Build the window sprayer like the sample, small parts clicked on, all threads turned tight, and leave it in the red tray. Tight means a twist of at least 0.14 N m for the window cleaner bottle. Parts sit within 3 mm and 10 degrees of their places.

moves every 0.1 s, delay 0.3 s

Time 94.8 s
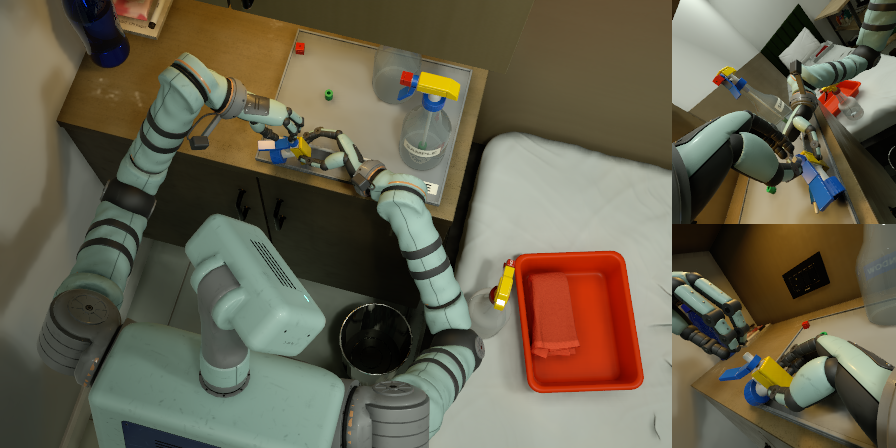C570 R488834402404528505506503600018t512527603i520558605m504558603e554860318 L479819401522597499403522501016t513475604i517447605m504447605e411838380

L481506488e484509493
L490510492500500501500e495512491
L499513497
L504511501500500500500
L504508503
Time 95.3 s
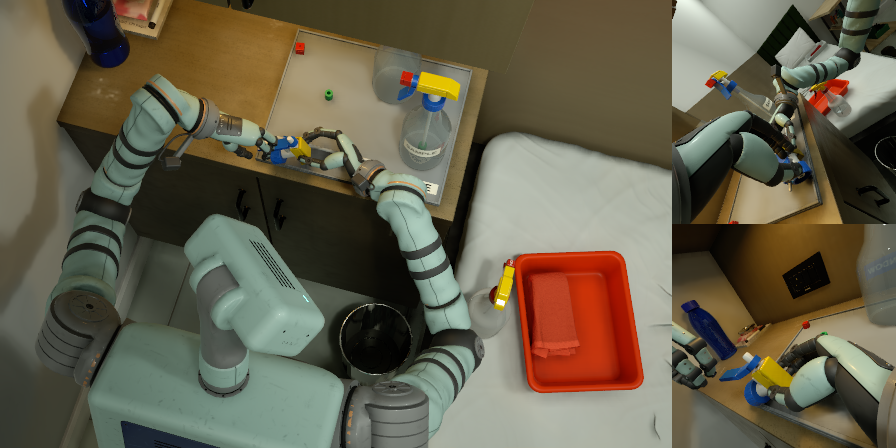C570 R488834401404529505506503600018t512527603i520558605m504558603e554860318 L468823394521598501402521502016t513475604i517447605m504447605e400842377

L502503504
L500500504
L499498503
L500498502
hold
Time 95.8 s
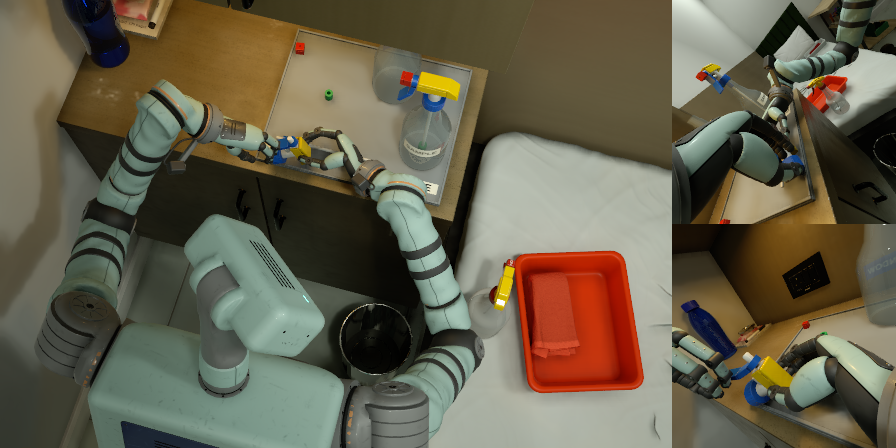C570 R488834402404528505506503600018t512527603i520558605m504558603e554860318 L469827396521598501402521502016t513475604i517447605m504447605e401847374

hold
L499497497
L498494496
L496488498
L496484500
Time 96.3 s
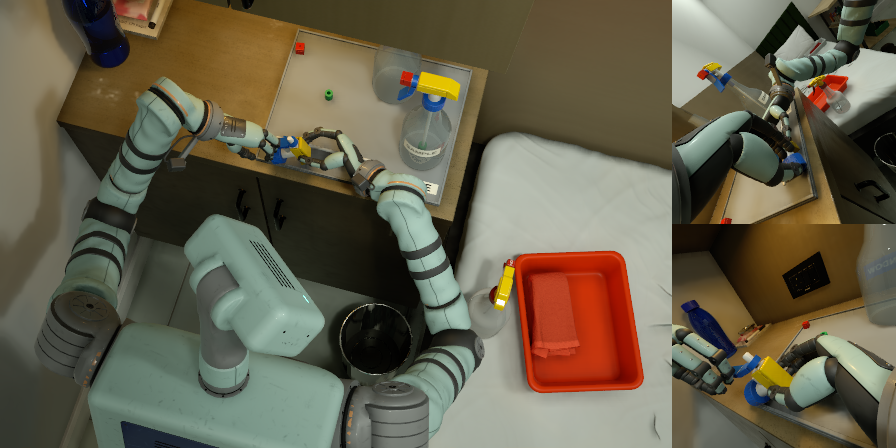C570 R488834402404528505506503600018t512527603i520558605m504558603e554860318 L469827397521598501402521502016t513475604i517447605m504447605e402847374

L503485503
L511488506e515492507
L517490508e521493506
L519492508e521493505
L517493508e519494504
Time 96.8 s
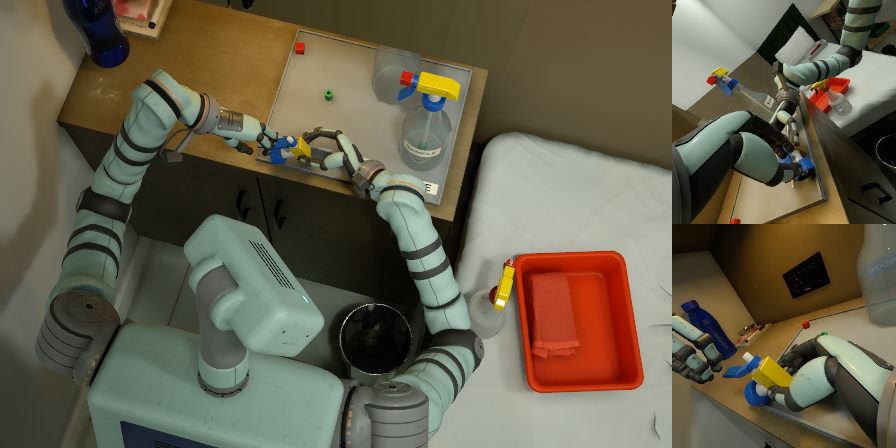C570 R488834401404529505507503600018t512527603i520558605m504558603e554860318 L469821397521598501402521502016t513475604i517447605m504447605e400842377

L514494507e517495502
L508496503
L502497500
hold
hold
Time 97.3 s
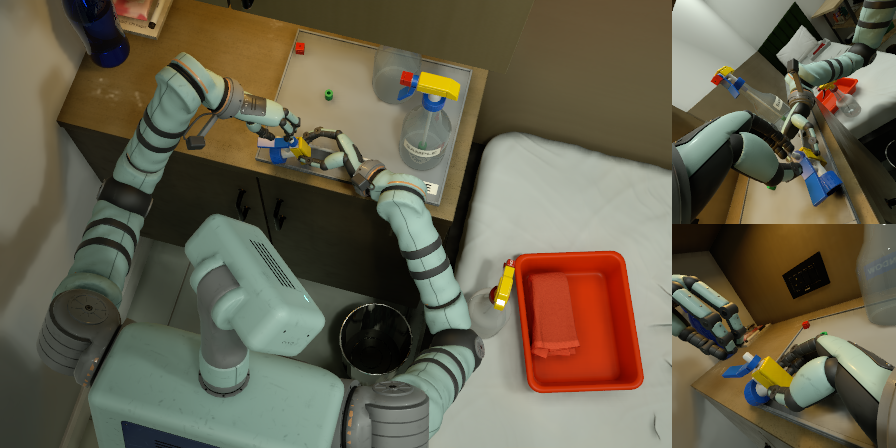C570 R488834402404529505506503600018t512527603i520558605m504558603e554860318 L478818402521598500402521502016t513475604i517447605m504447605e410838380

L501501499500500498500
L504503499499500496500
L505505499499501495500
L505506500499501495500
L503505499499500497500
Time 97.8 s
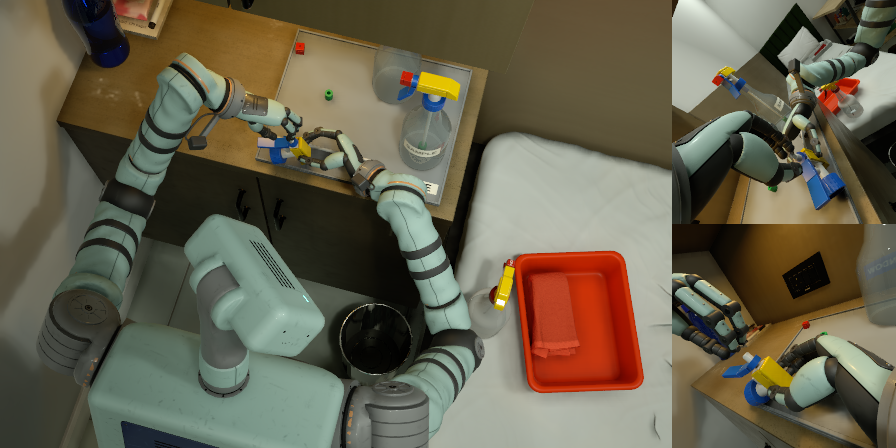C570 R488834401404528505506503600018t512527603i520558605m504558603e554860318 L479819402523597501403523502016t513475604i517447605m504447605e411838379

L501502499
L501500499
hold
hold
hold
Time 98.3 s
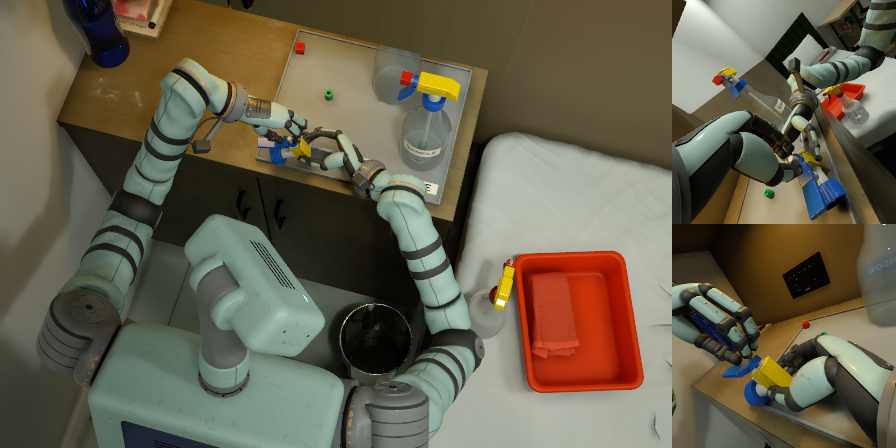C570 R488834401404528505506503600018t512527603i520558605m504558603e554860318 L481821402528596499404528502016t513475604i517447605m504447605e414843376

Lt499496500i500503500m500504500
hold
Lt500495500i501503500
Lt500495500i500503500m500504500
Li500503500m500504500
Lt500497500i500503500
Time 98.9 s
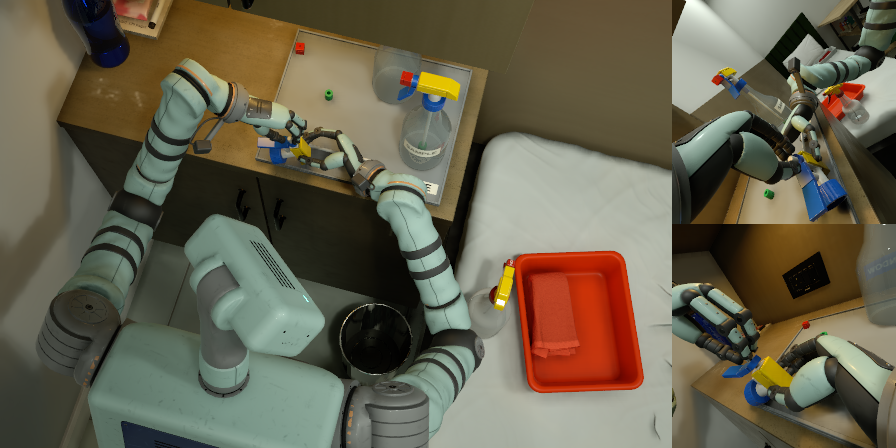C570 R488834401404528505506503600018t512527603i520558605m504558603e554860318 L482822402528596499404528502010t512472604i517449605m504450605e414843376

Lt501497500i500503500
Lt501495499m500503499
Lt501493498m500504499
Li500503499m500505498
hold
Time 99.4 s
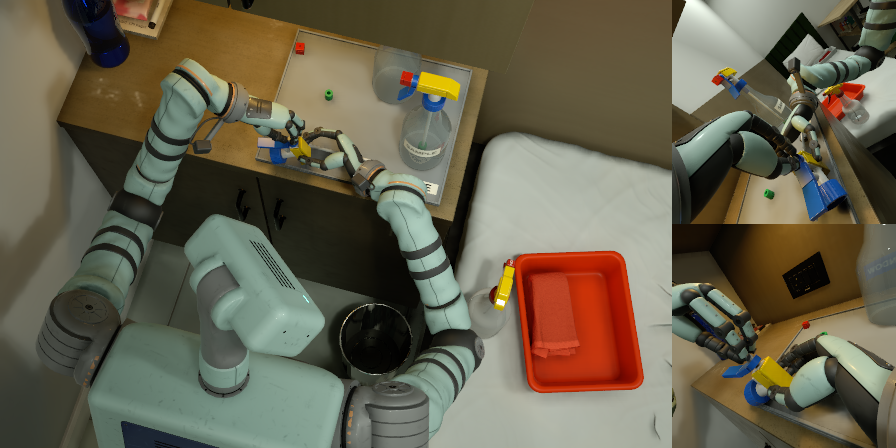C570 R488834401404528505506503600018t512527603i520557605m504558603e554860318 L482821402528596499404528502003t513468605i518453606m504453606e414843376

Lm500504498
Lt500496498
L500501499500500501500
L501503499500500502500
L502504499500500502500
L503506500500500502500
L503508500t499499501i499501500m500496502
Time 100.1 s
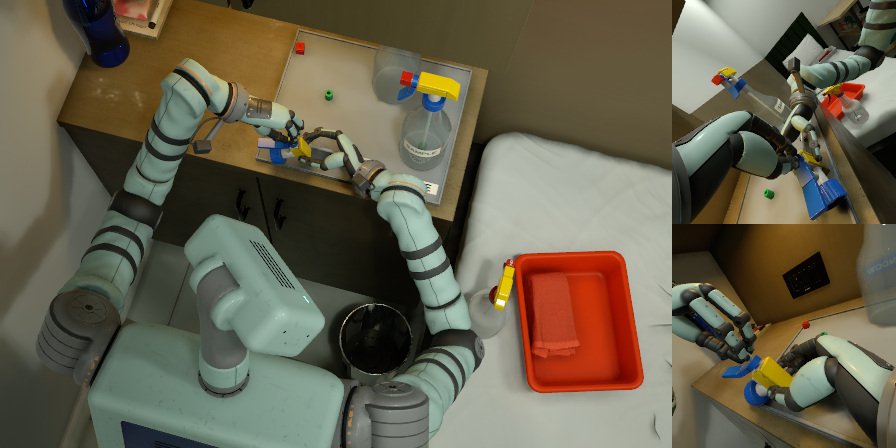C570 R488834401404529505506503600018t512527603i520557605m504558603e554860318 L482822402528596499404528502000t513467604i518454606m503457604e414843376

L503509500i499502499m501493503
L503512500t499498501i500501500
L503513500m501493503e507510494
L504513500500500504500t498498499m501493503e506506497
L504513500500500507500t496502499e503500501
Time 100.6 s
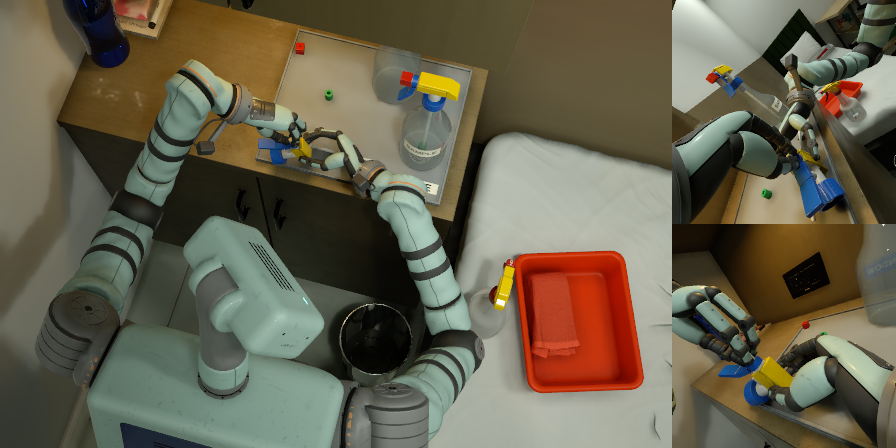C570 R488834401404529505507503600018t511527603i520557605m504558603e554860317 L482823402526597499403526502000t513467605i518454606m503457604e414843376

L504513501501500508500
L503513501502500508500t500499499m499498501
L503513501499500509500t502495498m499499501
L502513502496501508500t503490497m499499501
L501512502497500501500t504488497m499499502
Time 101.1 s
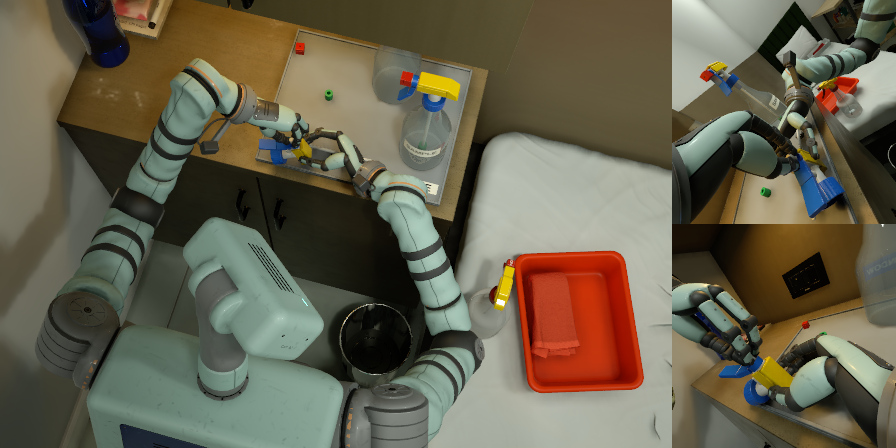C570 R488834401404529505507503600018t511527603i520557605m504558603e554860318 L483823402520598500402520502003t511470605i518456605m504454605e415841378

L499511501500499494500t504488497m499499502
L496504501501500492500i501498501
L495498501500500493500t503493498m500497502
L497496500m501496502
R499499499 Lt500497499i499502499m501496502
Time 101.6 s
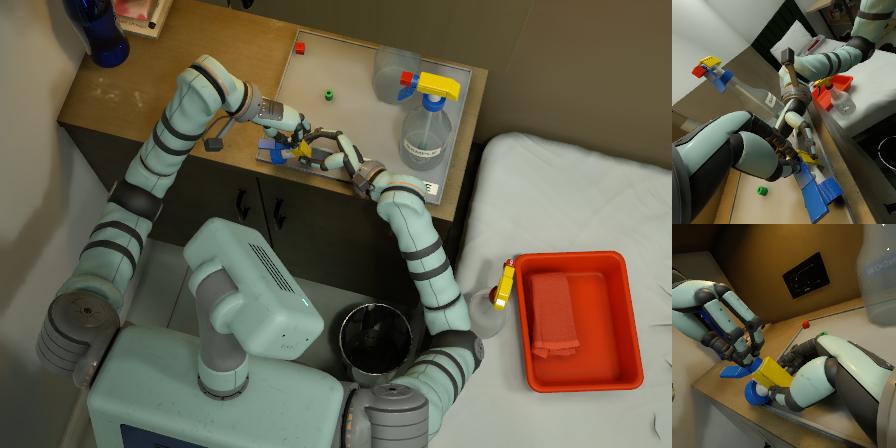C570 R488834401404529505507503600018t512527603i520557605m504558603e554860318 L483823401517598499402517502001t512471605i518458604m503456604e415839379

Lt498498499i499503499
Lt497498499m501500500
Lt499500498i500497500m501496500
Lt500502499
Li499497500m500496500
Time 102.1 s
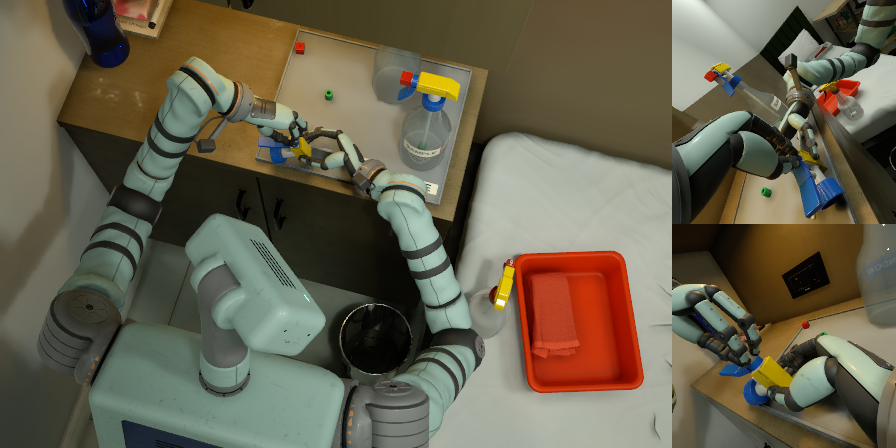C570 R488834402404529505506503600018t512527603i520557605m504558603e554860318 L482822402523597499403523502001t514467604i518456605m503451607e414841378

Lt501505499i499497500m499498500
Lt500507500i500497500m499500500
Lt500505501i501497500
Li501497500m500500499
Lt499501501i500496500m500499499
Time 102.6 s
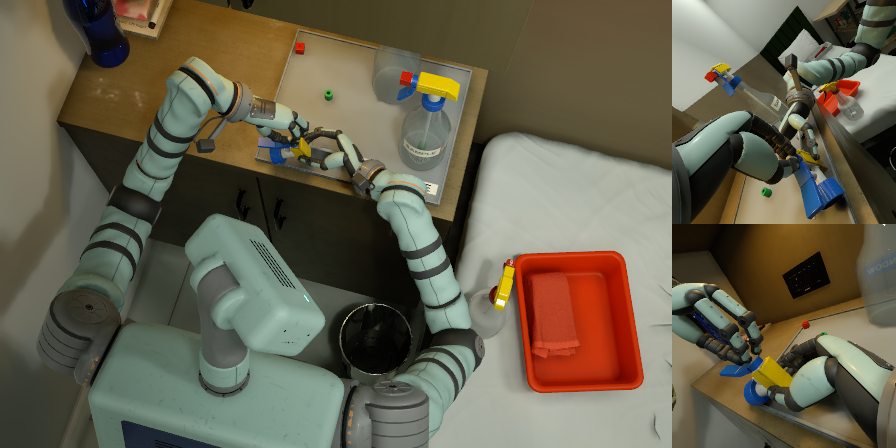C570 R488834402404529505506503600018t512527603i520557605m504558603e554860318 L482822402523597499403523502008t514470603i517453605m504447607e413841378

Lt499501501i499496501
Lm500499499
Li500498500
hold
Lm500499500
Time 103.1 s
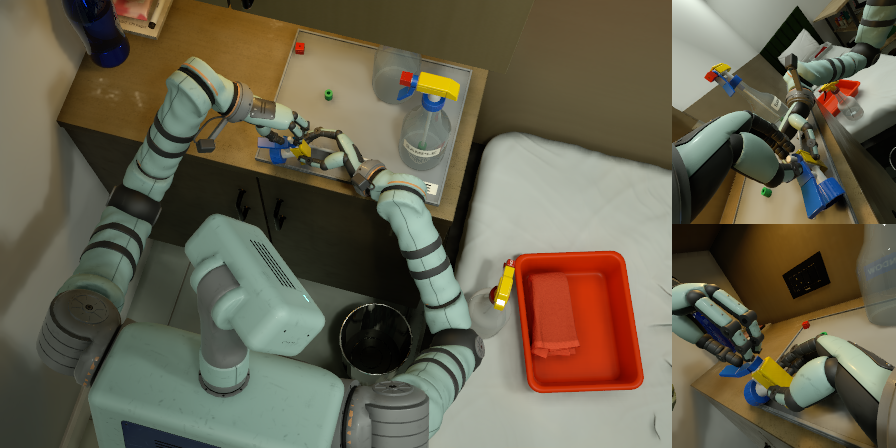C570 R488834402404529505506503600018t512527603i520557605m504558603e554860318 L482822402523597499403523502017t513476604i518447606m503446606e413841378

hold
L498494499500500499500
L496490499500500498500e502498500
L495488500500500497500
L495489499
L497493499500500499500
hold
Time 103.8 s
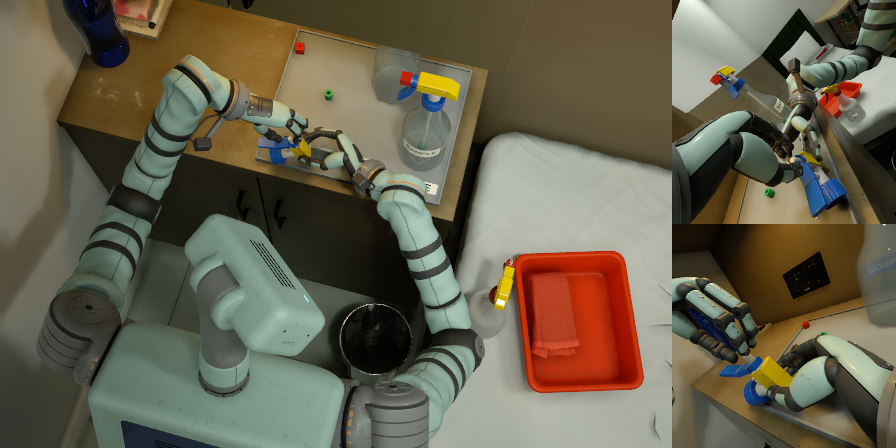C570 R488834402404529505506503600018t512527603i520557605m504558603e554860318 L481820402525597498403526502018t513476605i518445605m503445605e413841378

hold
L501498505499496503500t500504500i496497500m500512490
L504498513497491506500t500507500i496493500m502520464
L507499522495485509500m502516462
L508500531495479512500i498496500m501504472e512478510
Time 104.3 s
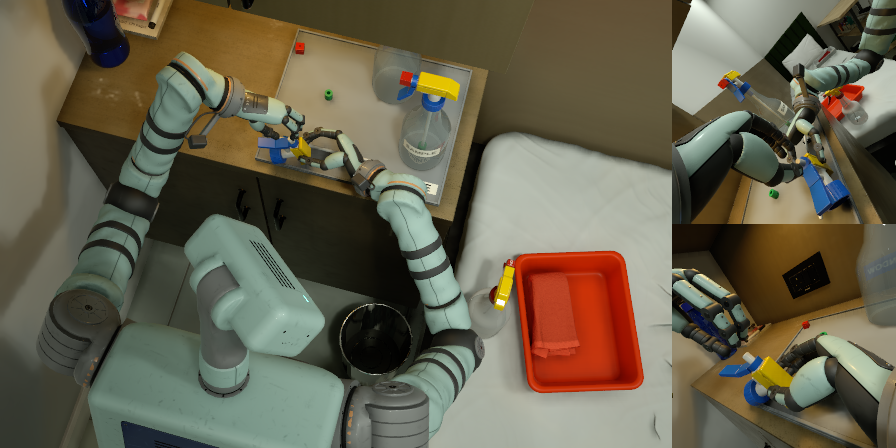C570 R488834402404529505506503600018t512527603i520557605m504558603e554860318 L480817402526596498404526501018t513476605i518445605m503446605e413839379

L510501537496475514500m500499488e517475509
L511503540498473515500e520472508
L511506542501472516500e523473506
L510508542503471515500e526474503
L509509542506471514500
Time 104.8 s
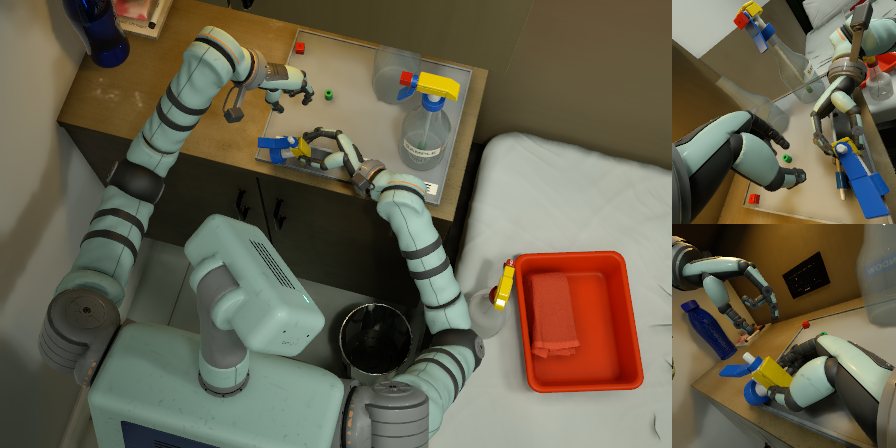C570 R488834402404529505506503600018t512527603i520557605m504558603e554860318 L484818419506600495407504465019t513483605i513439605m505464563e417828384

L508510540508471512500
L506512538510470511500
L505513535512471509500
L503512531512474507500
L502510526511477505500
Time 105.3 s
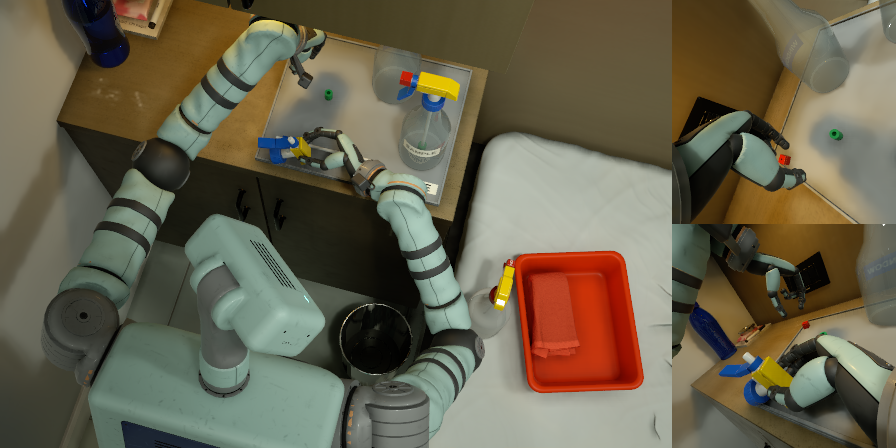C570 R488834402404529505506503600018t512527603i520557605m504558603e554860318 L489824442481598497441486421019t513483605i513439605m505464562e430813385

L500506517510482503500
L499503509507489502500
L499501504504495501500
L498499499
hold
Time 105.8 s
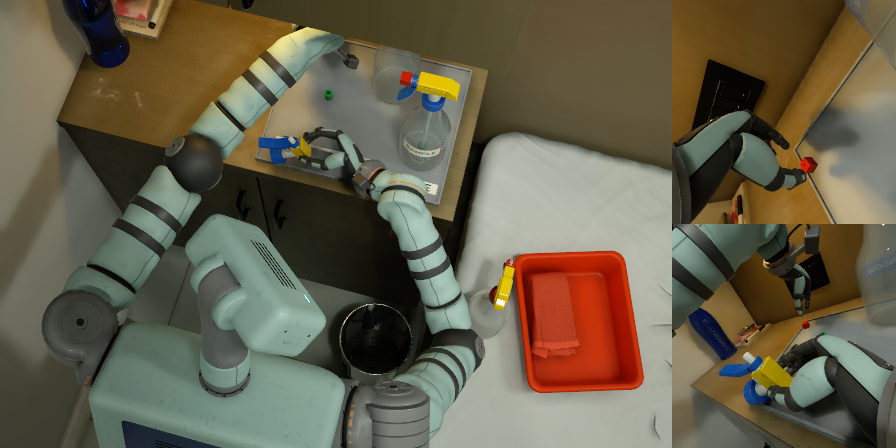C570 R488834402404529505506503600018t512527603i520557605m504558603e554860318 L490830457470595504481497402019t513483605i513439605m505464562e446800380

hold
hold
hold
L495505497500498499500t500497500i500502500
L492512497500496499500t500492499i500506499m500500499
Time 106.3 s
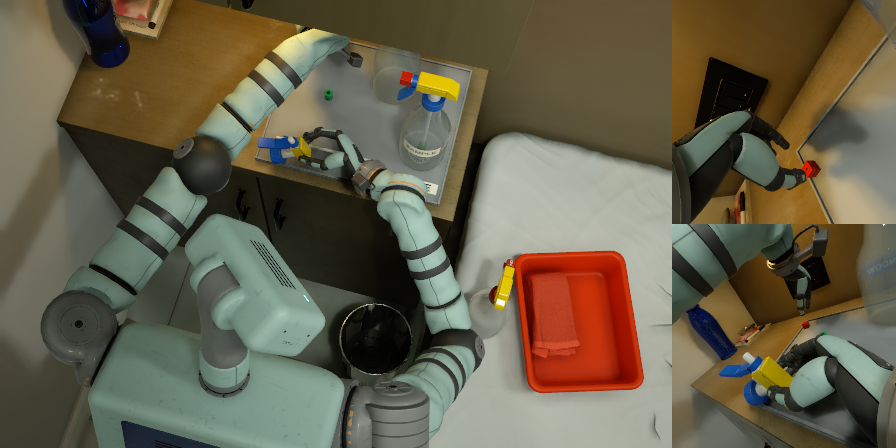C570 R488834402404529505506503600018t512527603i520557605m504558603e554860318 L490830458469595505483500401019t513483605i513439605m505464562e450797377

L490517497500496500500t500497500i500502500m500499500
L490520497500496500500t500501500
L491516498m500500501
L493510498
hold
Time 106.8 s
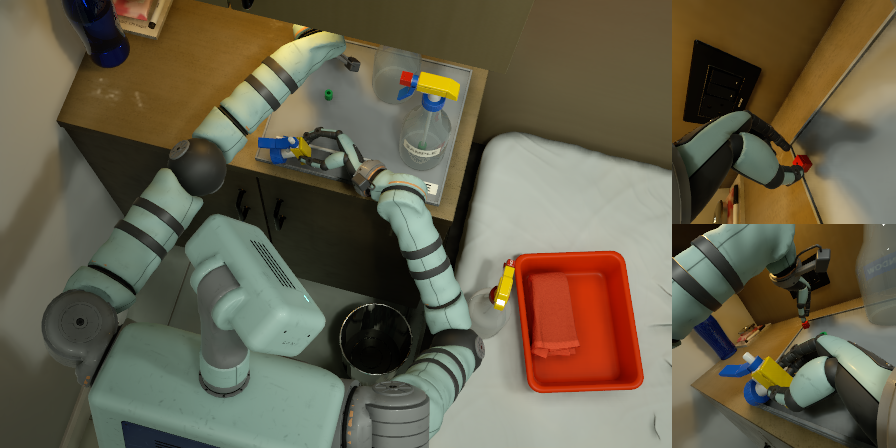C570 R488834401404529505506503600018t512527603i520557605m504558603e554860318 L487837458469595503488500401013t513478604i513442605m505463562e447802379

hold
hold
hold
hold
L498499497
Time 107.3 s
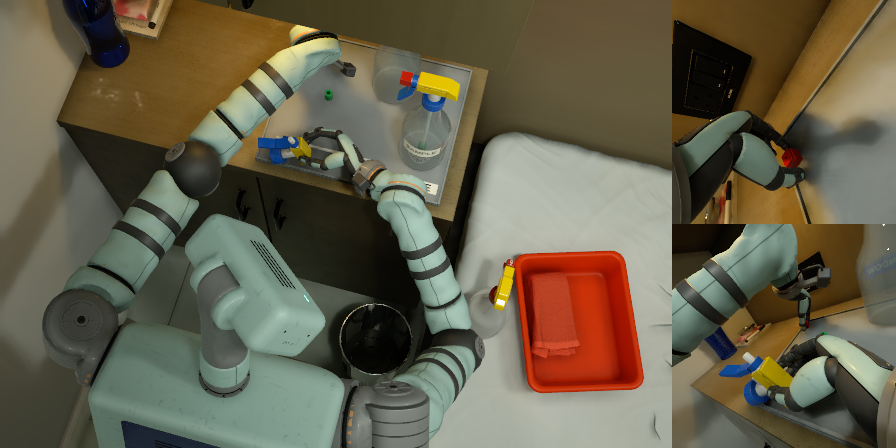C570 R488834401404529505506503600018t512527603i520557605m504558603e554860318 L486841458469595503490500401017t512481605i513441605m505464563e444806380

L497499496
hold
hold
hold
Lt500494500i499505500
L498499497
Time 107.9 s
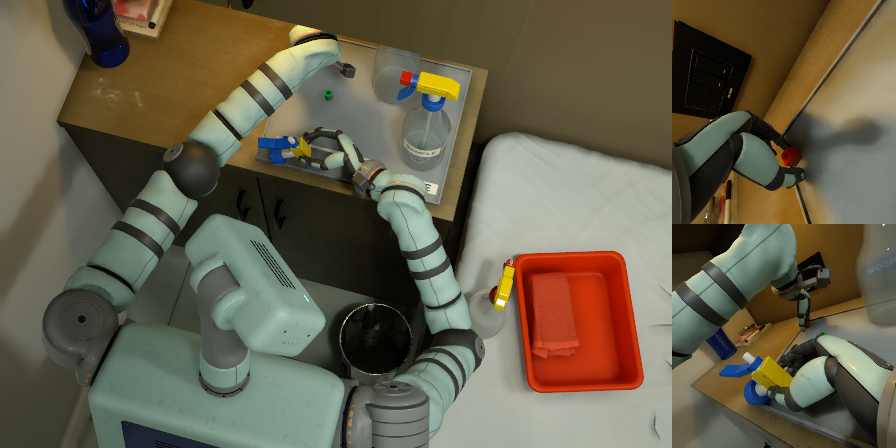C570 R488834402404529505506503600018t512527603i520557605m504558603e554860318 L485841458469595503490500401017t512481605i513441605m505464563e443807380

Lt500494500i500505500
L498499498t500495500i500506500
Lt500495500
Lt500495500i501506500
Lt500498499i500504499
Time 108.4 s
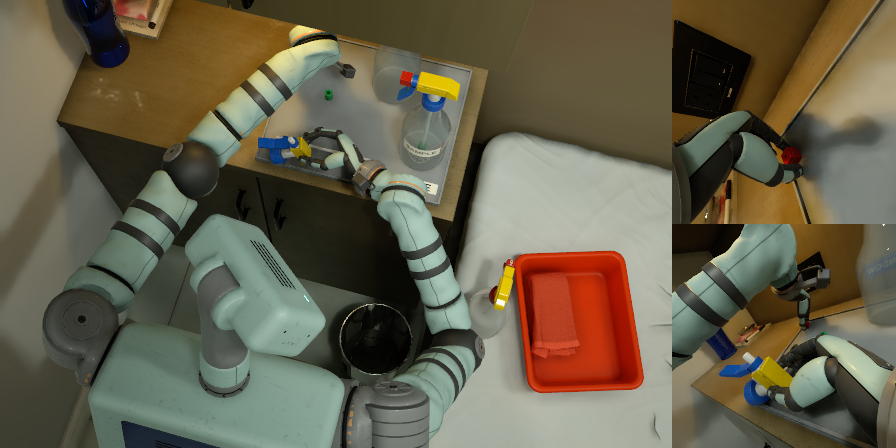C570 R488834401404529505506503600018t512527603i520557605m504558603e554860318 L485841458469595503490500401009t512476605i513446605m505464563e443808381

Lt501493498i502509497m500500498
L498495498t501488496i502514495m500500497
L498489498501500499500t502486495i503515494
L498480499503500498500t501490497i501509497m500500497
L497474502505501496500t501494498i501505498m500500497
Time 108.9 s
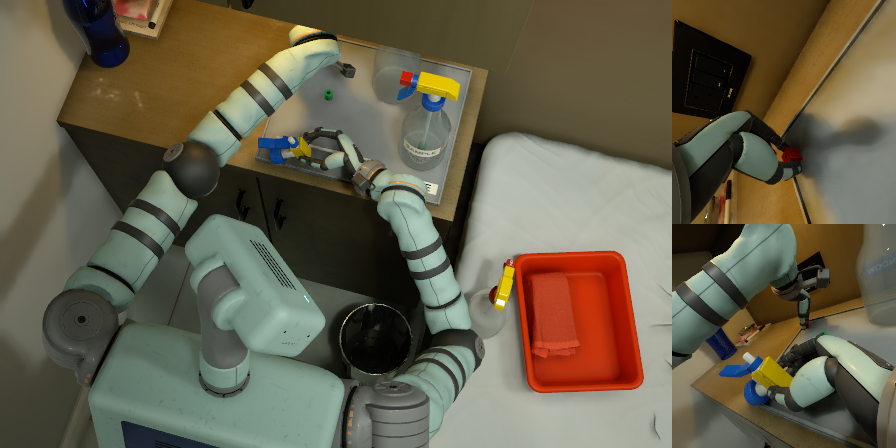C570 R488834402404529505506503600018t512527603i520557605m504558603e554860318 L485841458469595503490500401005t513473605i513449606m505463562e443808380

L497467507511504491500
L498461511517506487500m500500497
L499455513522508485500t501493498i501508498e467506512
L500452513526510485500t501491498i501509498m500500497
L503450510528511486500t501490497i502510497
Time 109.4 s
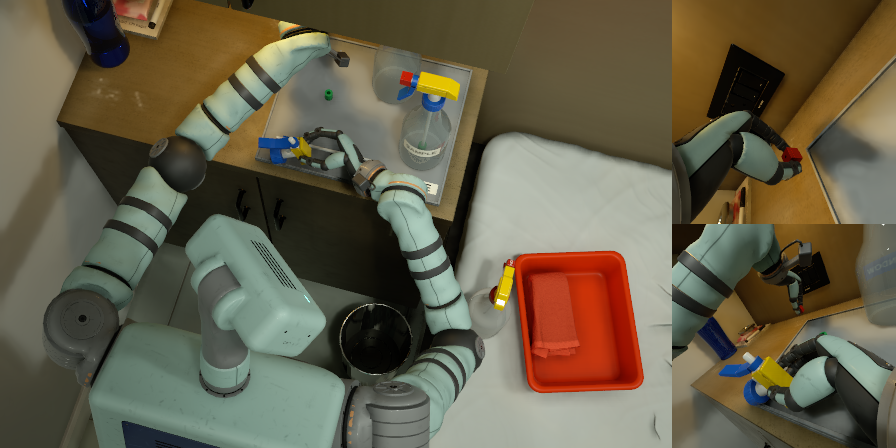C570 R488834401404529505506503600018t512527603i520557605m504558603e554860318 L486828461480596517486514402005t513473604i513449605m505463558e438808383

L506448507529511488500t501489496i502512496m500500498
L508449501530512491500t501487496i502513495m500499498
L511450496531513493500
L514454490531514496500e484497502
L516458484531515499500
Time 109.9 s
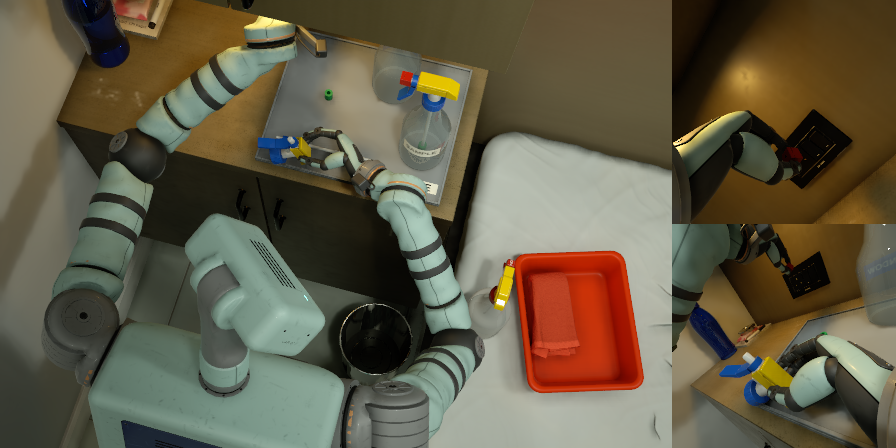C570 R488834402404529505506503600018t512527603i520557605m504558603e554860318 L488800468510577563479564426004t513473604i514449605m505463554e421811388

L518463478531516502500
L519470474530516505500
L519478471529517507500
L518485468528518509500
L517493465527518512500
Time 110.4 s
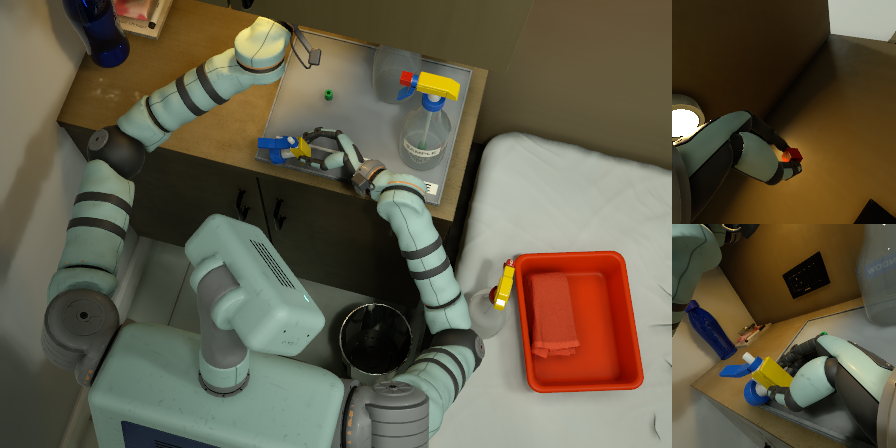C570 R488834402404529505506503600018t512527603i520557605m504558603e554860318 L498776461533531589467592480005t513473604i513450605m505462553e412810389

L515500463526518514500
L512508463524519516500
L508515464522519518500
L504521464520519519500
L500524464519520520500
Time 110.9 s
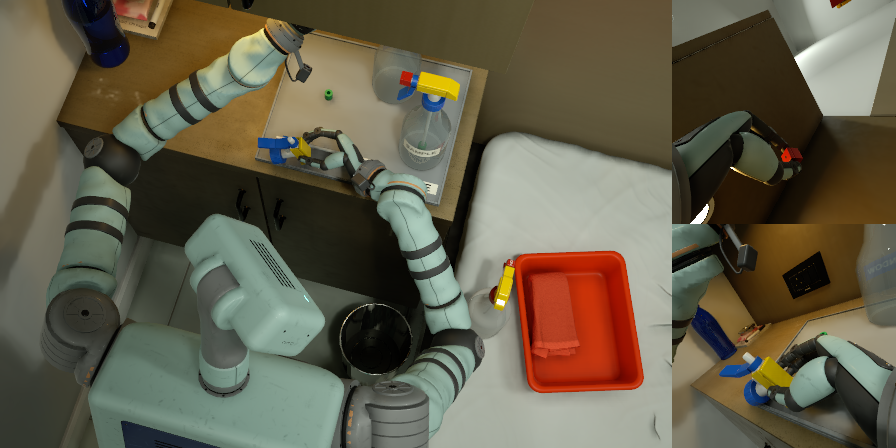C570 R488834402404529505506503600018t512527603i520557605m504558603e554860318 L508771443560497580451578539005t513473604i513450605m505462553e409816388

L495527467517521522500
L491531469515521524500
L487533472512521525500
L482534474510521526500
L477533476508520527500
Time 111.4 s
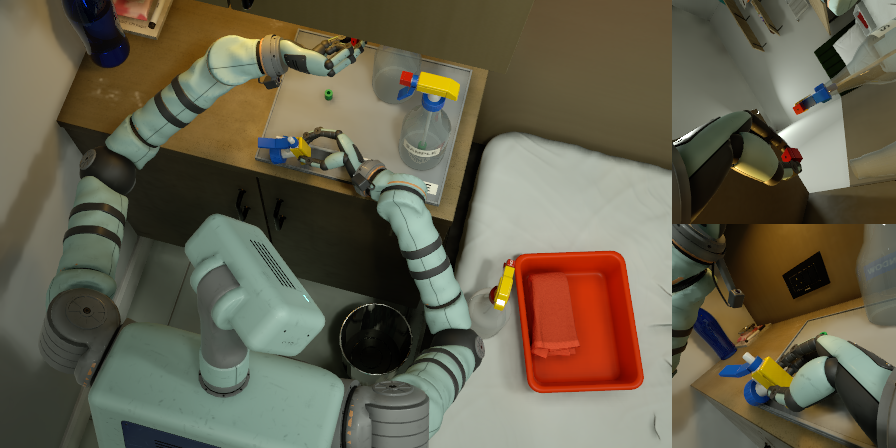C570 R488834402404529505506503600018t512527603i520557605m504558603e554860318 L509785423585502552451537579005t513473604i513450605m505462553e406823386

L474532479506520528500
L471531482504519529500
L468528484502518530500t502486496i502512496
L467524486500516529500
L469519489498514527500
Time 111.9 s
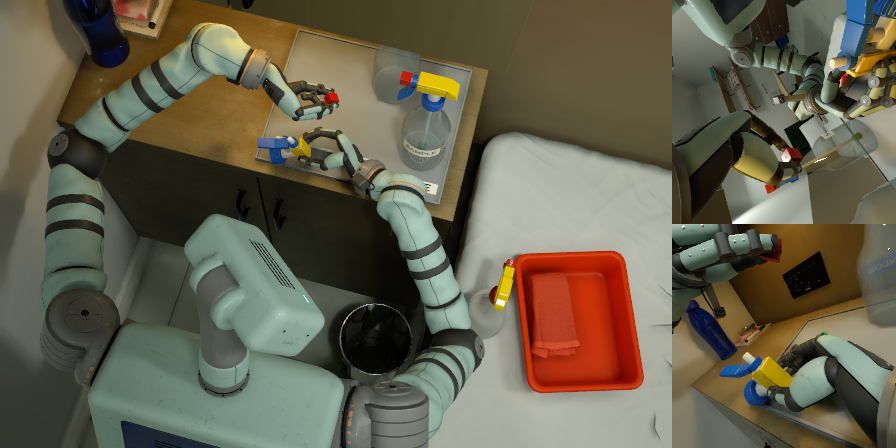C570 R488834402404529505506503600018t512527603i520557605m504558603e554860318 L498805409589540521475504597005t513473604i513450605m505462553e396811388

L476513492498510521500
L484507495498506515500
L492503497499503508500
L497500498500501503500t502489496i502511496
Lt501493498i501507498
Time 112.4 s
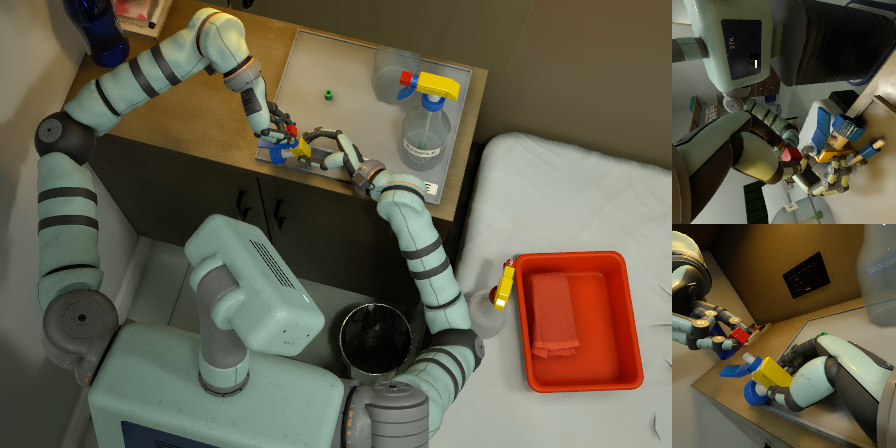C570 R488834402404529505506503600018t512527603i520557605m504558603e554860318 L482817403565576501499499600004t513472604i513449605m505462553e395798389

L500499499t501495498i500506498m500500501
hold
Lt501494498
L501499499m500500501
L502499500
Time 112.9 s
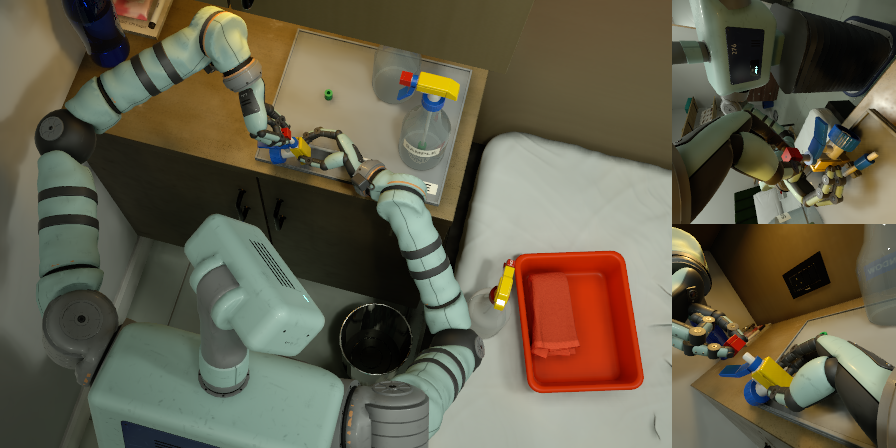C570 R488834402404529505506503600018t512527603i520557605m504558603e554860318 L480818403561579499501500600005t513473604i513449605m505462553e396796389

L501499500
hold
hold
L500500498502504502500
L501502497504508504500
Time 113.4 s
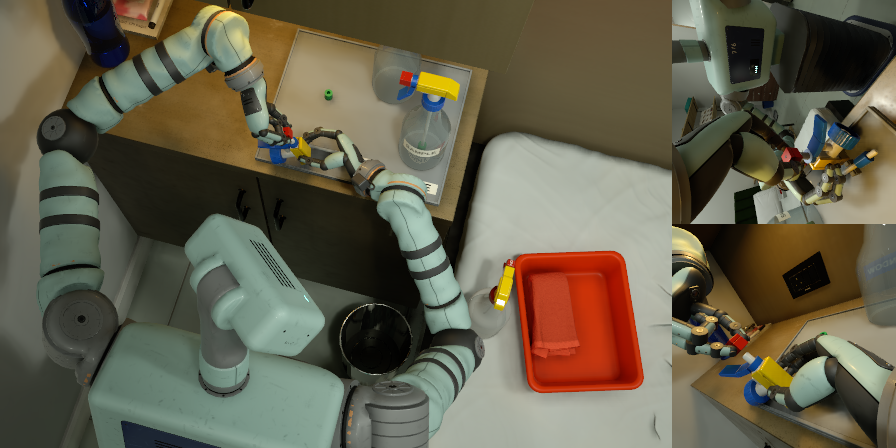C570 R488834402404529505506503600018t512527603i520557605m504558603e554860318 L481818403561579499501500600005t513473604i513449605m505462554e397796389

L502502498
L501501499501501502500
L500501499500500501500
L500501498
hold
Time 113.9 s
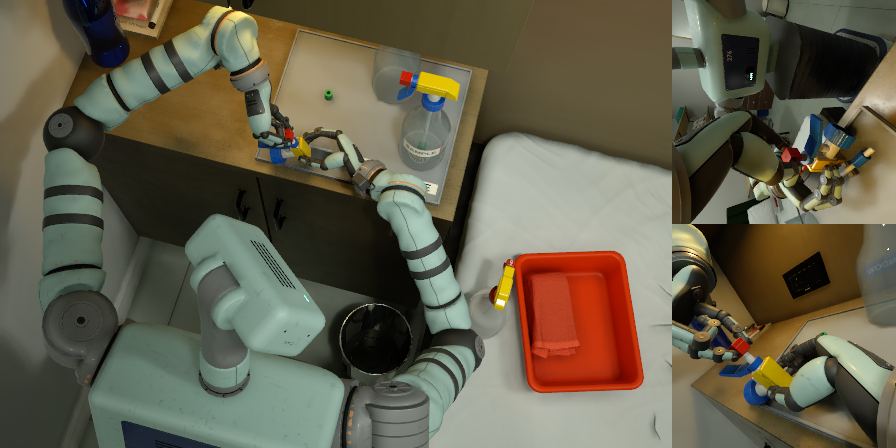C570 R488834402404529505506503600018t512527603i520557605m504558603e554860318 L482820402558581498508496600005t513473604i513449605m505462554e400794389

hold
Lt500492498i501508498
L500500499t500488496i502512496
Lt500487496i502513496
L501501499t501487496m500500499
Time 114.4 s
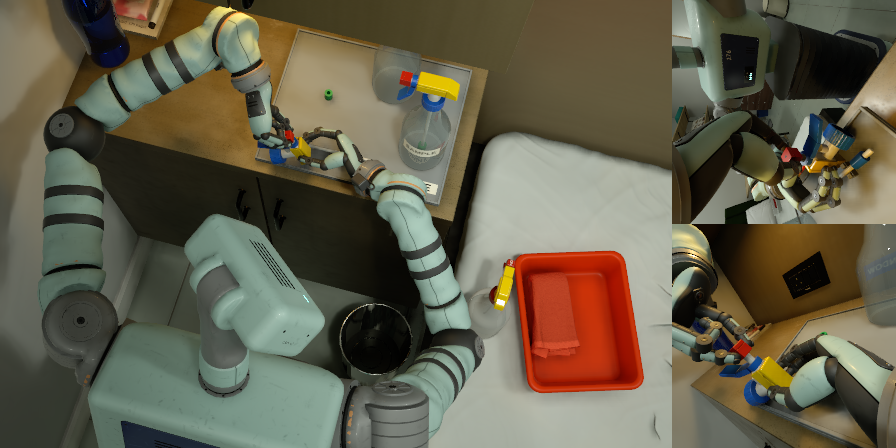C570 R488834402404529505506503600018t512527603i520557605m504558603e554860318 L482820402558582498508497600005t513473604i513449605m505462554e400794389

L501503499i502513495
L501504500t502486496i502515495
L502504500t503483494i503518493
L502505500t504481493i504520492
L502505500t504478491i504523489
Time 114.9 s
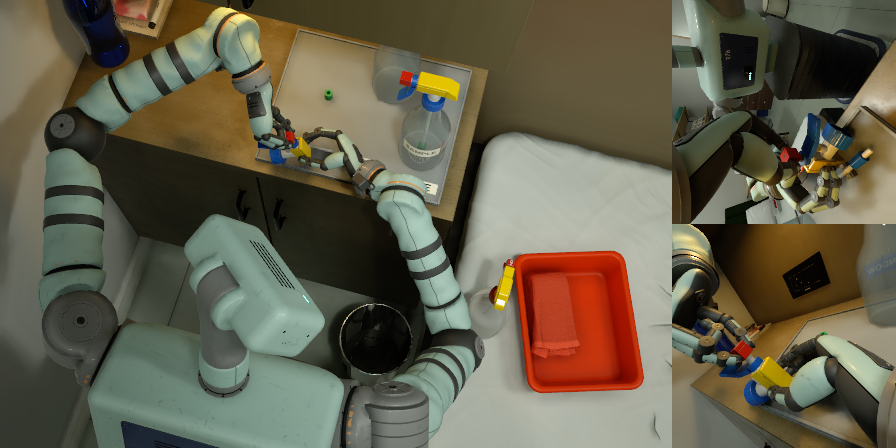C570 R488834401404529505506503600018t512527603i520557605m504558603e554860318 L482821402558582498508497600004t512472604i513449605m505462553e400795389

L502505500t504476490i505526488
Lt505474488i506528486
hold
L500501500
L499499500t507474488
